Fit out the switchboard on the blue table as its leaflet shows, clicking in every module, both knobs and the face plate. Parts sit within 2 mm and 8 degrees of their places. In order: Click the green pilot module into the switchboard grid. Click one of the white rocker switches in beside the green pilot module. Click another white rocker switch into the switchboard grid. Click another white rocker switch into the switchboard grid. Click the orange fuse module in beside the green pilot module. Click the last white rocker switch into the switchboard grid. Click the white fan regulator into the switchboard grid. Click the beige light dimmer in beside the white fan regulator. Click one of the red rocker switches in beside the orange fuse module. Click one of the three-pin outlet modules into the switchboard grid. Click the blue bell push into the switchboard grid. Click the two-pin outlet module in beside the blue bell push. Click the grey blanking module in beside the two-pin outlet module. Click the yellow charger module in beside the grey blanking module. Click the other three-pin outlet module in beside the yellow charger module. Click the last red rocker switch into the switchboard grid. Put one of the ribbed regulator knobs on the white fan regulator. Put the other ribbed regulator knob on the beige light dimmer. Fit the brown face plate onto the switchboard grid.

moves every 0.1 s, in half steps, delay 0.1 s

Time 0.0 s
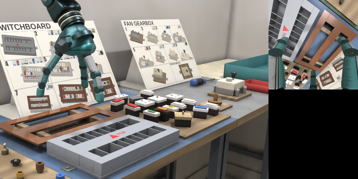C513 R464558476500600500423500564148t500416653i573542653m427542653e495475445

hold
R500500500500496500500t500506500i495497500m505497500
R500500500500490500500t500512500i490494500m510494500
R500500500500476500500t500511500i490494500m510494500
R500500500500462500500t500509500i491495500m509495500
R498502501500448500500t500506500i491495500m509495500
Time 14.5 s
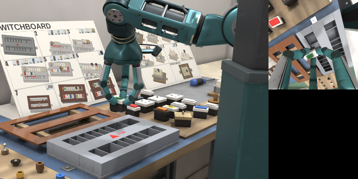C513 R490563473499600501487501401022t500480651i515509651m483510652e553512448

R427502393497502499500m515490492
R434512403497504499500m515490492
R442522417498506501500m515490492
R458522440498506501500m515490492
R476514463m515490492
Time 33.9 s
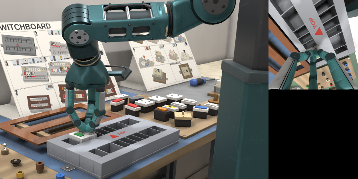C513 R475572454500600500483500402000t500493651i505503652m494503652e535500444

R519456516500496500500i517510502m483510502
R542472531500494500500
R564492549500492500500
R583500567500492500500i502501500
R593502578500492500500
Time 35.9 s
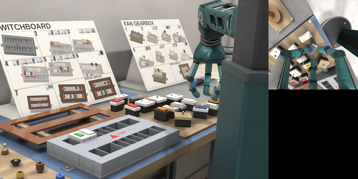C513 R557567521499600499477499403037t500473652i523513653m477514653e563504439

R528516526
R511506510502498499500
hold
R500500500
hold
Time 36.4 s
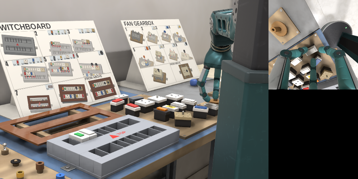C513 R565571528500600500479500402037t500473652i523513653m477514653e562504445

hold
hold
R498510501
R498520501500498500500
R498526501
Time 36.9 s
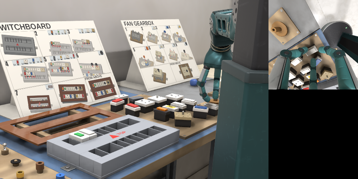C513 R565572528500600500479500402037t500473652i523513653m477514653e562504445

R500526500t500503500i497498500m503498500
R500520500t500505500i495497500m505497500
R500512500t500505500
Rt500505500i495497500m505497500
R500502500t500502499i497498499m503498499
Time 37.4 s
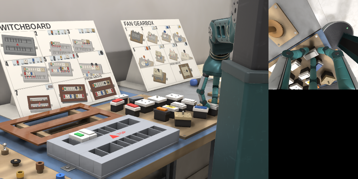C513 R565578528500600500480500402028t500478653i519511653m481511653e562505446

Rt500506497i492495496m508495496
Rt500511495i486492492m514492492
Rt500513494i485491491m516491491
Rt500512495
R500496500i487492493
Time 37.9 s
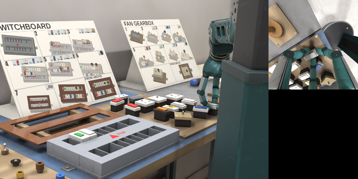C513 R565578528500600500480500402022t500480652i516509651m483510652e562505446

R500486500
R500472500
R500452500
R496436497
R484440485
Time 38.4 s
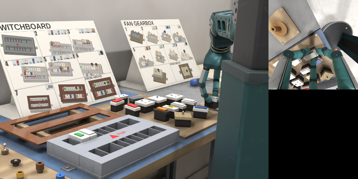C513 R564568528500600500480500402022t500480652i516509651m483510652e562504445

R466456472498504501500
R444476453498506501500
R425492436500506500500
R410500423500504500500
R404500420
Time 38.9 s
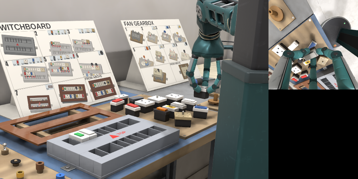C513 R552562517500600500476500403022t500480652i516509651m483510652e564504437

R401500419498498501500
R401500419498494501500
R400502417498490501500
R400502417498490501500i488492494m514490492
R398502416496488502500m514490492
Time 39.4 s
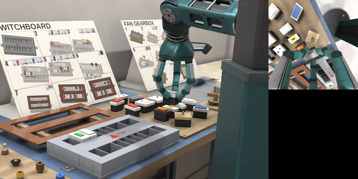C513 R526562496501600501480501402022t500480652i516509651m483510652e574503436

R398500416496488502500m514490492
R398500416m514490492
R399500415496494502500m514490492
R399500415496498502500m514490492
R400502417m514490492
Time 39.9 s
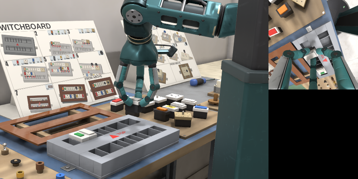C513 R501562475500600501488501401022t500480652i516509651m483510652e566504446

R408512424497504499500m514490492
R420522434497506499500i488492494m514490492
R444522452498508501500i488492494m514490492
R466516470i488492494m514489492
R485508487498502501500i488492494m514489492
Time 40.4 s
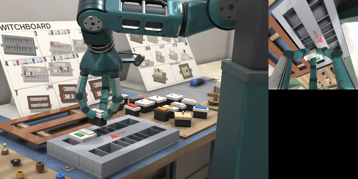C513 R481567458500600501483501402022t500480652i516509651m483510652e543502445

Ri488492494m514489492
Rm514489492
Rm514489492
Ri488492493m514489492
Ri488492493m514489492
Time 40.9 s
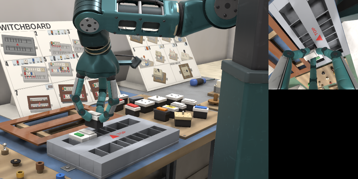C513 R480567457500600500482500402022t500480652i516509652m483510652e542502445

Rt500512494m514489492
Ri488492494m514489492
Ri488492494m514489492
Ri488492494m514489492
Ri488492494m514489492
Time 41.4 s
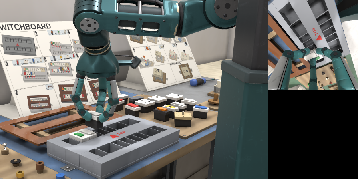C513 R480567457500600500482500402022t500480651i516509652m483510652e542502445

R501506497503500501500i488492494m514489492
R503512496505500502500i488492494m514489492
R505518496i488492494m514489492
R503520496i488492494m514489492
R500520500i488492493m514488492
R498516501i488492493m514488492
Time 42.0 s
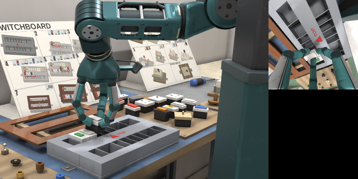C513 R480571457499600502483502402022t500480651i516509652m483510652e542502445

R500510500i488492493m513488492
Ri488492494m513488492
Ri488492494m513488492
Ri488492494m513488492
Rt500509496i491494495m510491494
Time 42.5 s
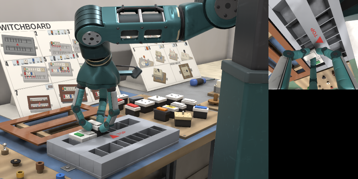C513 R480572457499600502482502402022t500480651i516509652m483510652e542502445

Rt500503499i497498499m504497499
Rt500499500i501500500m499500500
Rt500499500
Rt500499500i501501500m499501500
Rt500498500i502501500m498501500
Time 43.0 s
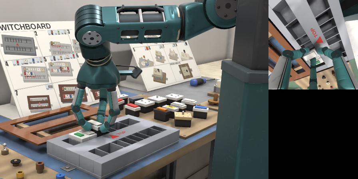C513 R480572457499600502482502402026t500478652i517510652m481511652e542502445

hold
Rm498501499
Rm499501500
Ri502501500
R500496500t500499500i503502500m499501501
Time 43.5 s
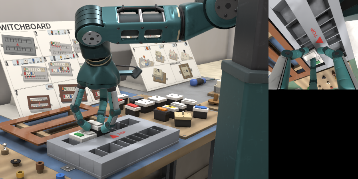C513 R480572457499600502482502402030t500476652i519511652m479512652e542502445

R500484500
R500472500t500502500i498499500m501499500
R497474504497500499500t500504500i496498500m504498500
R495484504496500497500
R494490505496500497500t500504500i496498500m504498500
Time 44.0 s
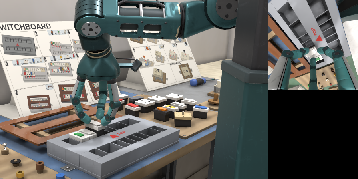C513 R480568457499600501483501402027t500479652i519511652m481511652e543502445

R495494504t500504500i496498500m504498500
R495498504t500504500i496498500m504498500
R495500504t500504500i496498500m504498500
R495502504t500504500i496498500m504498500
R496504502t500504500i496498500m504498500
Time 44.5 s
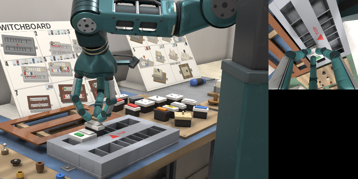C513 R479567458500600500483500402015t500485652i514508652m486508652e541502445

R496504502t500504500i496498500m504498500
R498506501t500504500i496498500m504497500
R500512500t500504500i496498500m504497500
R502516499t500504501i496497500m505497500
R500518500t500504500i496497500m505497500
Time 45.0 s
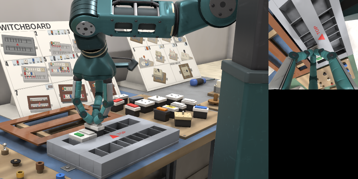C513 R478569458500600500483500402002t500491652i508505652m492505653e540502445

R501522502i498499500m502499500
R501526502t500511494i486492491m514492491
R503530501t500521487i475485480m526485480
R503528501t500527482i468481472m532481471
hold
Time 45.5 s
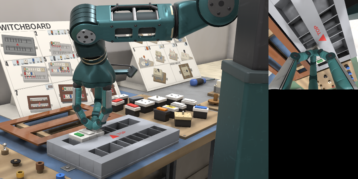C513 R478572458500600500483500402000t500494652i506503652m494503652e539501445

Rt500525483
Rm531482473
R503516501i470483473
R503504501t500515489i480488483m521488483
R504488503t500495498i500500496m500500496
R506468508t500481500i516509500m484509500
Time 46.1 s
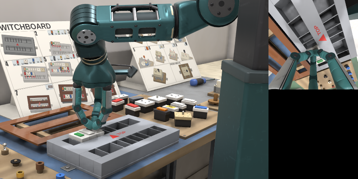C513 R478572459500600500483500402000t500494652i506503652m494503652e539502445

R513454514500498500500t500481502i517510502m483510502
R531468532500496500500m485509503
R548488554500494500500m493504501
R568500576500494500500
R579500591500494500500
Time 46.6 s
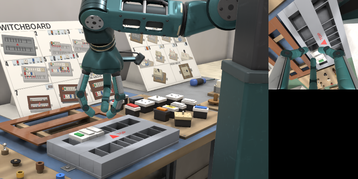C513 R484566465500600500485500401035t500474653i522513653m478513653e547503447

R585500599
R588500600
R590500599
R588500600502502499500
R586500601
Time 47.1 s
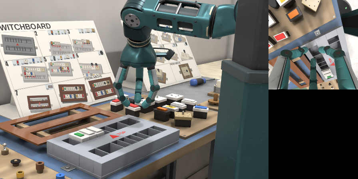C513 R506566490500600499488499401037t500473653i523513653m477513652e564504446

R587500602
R589500602
R589500602502498499500
R589500602502494499500
R586502601504492498500
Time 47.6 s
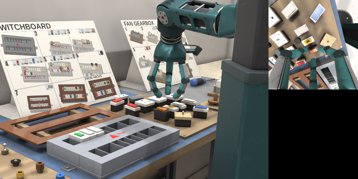C513 R528566515500600498487498401037t500473653i523513653m477513652e564504444

R580518593504490498500
R568530581502488499500
R548528559502490499500
R529518537
R512508516502498499500
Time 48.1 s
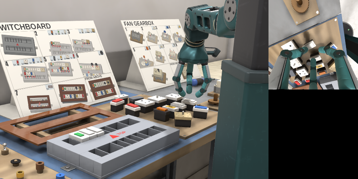C513 R547570536500600499496499400037t500473653i523513653m477513652e560504455

R504502505
hold
hold
hold
R498510501501500502500
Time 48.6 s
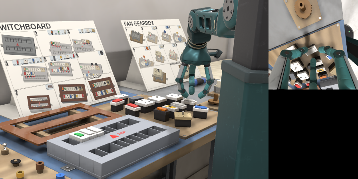C513 R549571538501600500497500400037t500473653i523513653m477513652e560504457

R498520501
R499528498
R500526500t500504500i497498500m502499500
R500522500t500506500i495497500m504498500
R500514500t500506500m504498500
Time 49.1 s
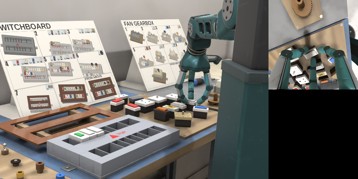C513 R549576539500600500497500400034t500476653i522512653m478513652e560504457

Rt500505500i495497500m504498500
Rm504498500
Rt500504498i496497498m504498498
Rt500508496i490494494m510494495
Rt500513494i485491491m515491492
Rt500513494i485491492m515491492
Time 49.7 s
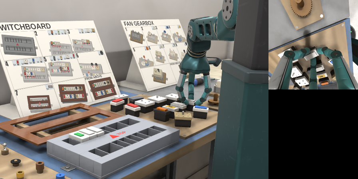C513 R549578538500600500497500400023t500481652i517510652m481511652e560504458

R500498500m516491492
R500486500
R500470500
R500450500
R496438497
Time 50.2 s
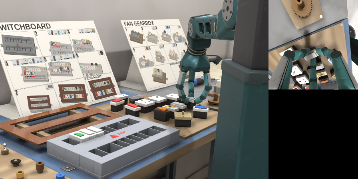C513 R549575538500600500497500400022t500481652i516509652m482511652e560504457

R486440485500502500500
R473454466500506500500
R452476441498510501500
R433492421498514501500
R422500407500512500500
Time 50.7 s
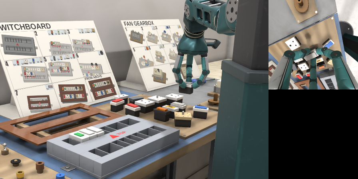C513 R543562532500600500493500400022t500481652i516509652m482510652e561504451

R417500400500510500500
R416500398498508501500
R415502397
R413502398
R413502398
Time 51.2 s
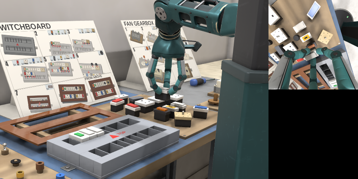C513 R522562507500600501485501401022t500481652i516509652m482510652e566504442

R412500396498498501500
R412500396
R410500397
R411504398m515490492
R419512406496502500500m515490492
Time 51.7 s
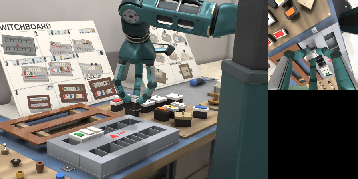C513 R500562480500600502485502401022t500481652i516509652m482510652e562505447

R432522418496504500500m515490491
R450522442m515490491
R469516464498502501500m515490492
R485508483m515490492
Rm515490492
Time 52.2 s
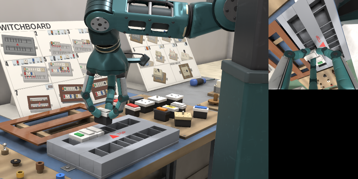C513 R484566462500600501483501401022t500481652i516509652m482510652e548503446

Rm515490492
R501498502498500501500m515490492
Rm515490492
R500500500m514490492
Rm514489492
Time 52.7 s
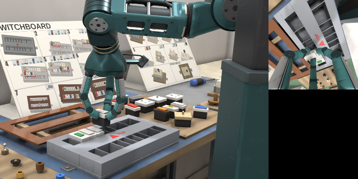C513 R484567462499600500483500401022t500481652i516509652m482510652e547503446

Rm514489492
Rm514489492
Rm514489492
Ri487493493m514489492
R500506500503500501500m514489492
R502512499m514489492
R502518499503500501500m514489492
R502520499m514489492
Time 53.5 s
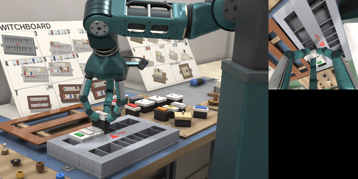C513 R484569461499600502483501401022t500481652i516509652m482510652e547503446

R500520500m514489492
R500518500m514489492
Rm514489492
Rm514489492
R500500500t500513494m514489492
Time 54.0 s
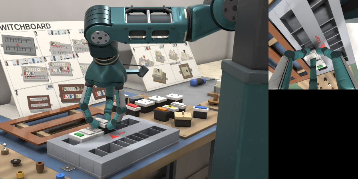C513 R484572461499600502483502401022t500481652i516509652m482510652e547503446

Rm514489492
Rt500510495i490494495m511491494
Rt500503499i497498499m504497499
Rt500499500i501500500m499500500
Rt500499500i501501500
Rt500498500i501501500m499501500
Rt500498500i502501500m498501500
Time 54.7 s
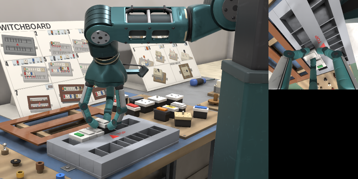C513 R484572461499600502483502401026t500479653i518510652m480511652e547503446

Rt500497500i502501500m498501500
Rm497501500
hold
Rm499501500
R500498500
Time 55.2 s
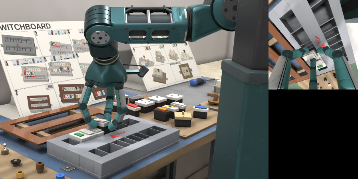C513 R484572461499600502483502401032t500476653i519511652m478513652e547503446

R500484500
R500472500t500503500i498499501m501499501
R499474503499500498500t500505500i496498501m503498501
R495484504496500497500t500505500i496498500m504498500
R494490505496500497500t500505500i495497500m505497500
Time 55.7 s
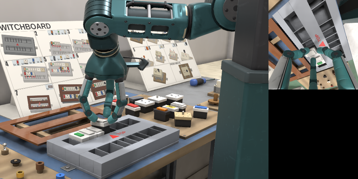C513 R484568462499600501483501401025t500481653i517510653m480512653e547503446

R493494503t500505500i495497500m505497500
R495498503t500505500i495497500m505497500
R495500504t500505500i495497500m505497500
R497502504t500505500i495497500m505497500
R496504502t500505500i495497500m505497500
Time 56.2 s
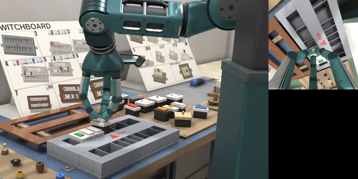C513 R482567463500600500483500401010t500487653i510506653m486508653e545503446

R498506501t500505500i494497500m505497500
R498506501t500505500i495497499m505497499
R500512500t500505500m505497500
R500516500t500503498i495497497m503498498
R500520500t500506497i493496496m506496497
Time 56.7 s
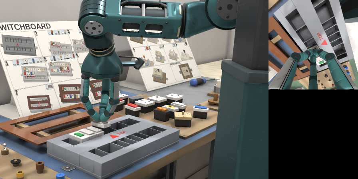C513 R482569463500600500483500401000t500492654i507504654m492505654e544503447

R499520503
R499524503
R499532503t500515492i482490488m517490489
R499528503t500523485i471483477m527484478
R498520501t500527481i467481470m532482471
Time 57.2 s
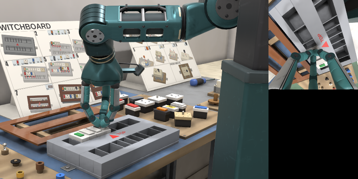C513 R482572463500600500483500401000t500493653i506503653m494504652e544502447

Ri467481471m531482472
hold
R498516501t500526482i468481472m530483473
R498506501t500516489i478487482m521488483
R499490503t500497497i499499495m501500495
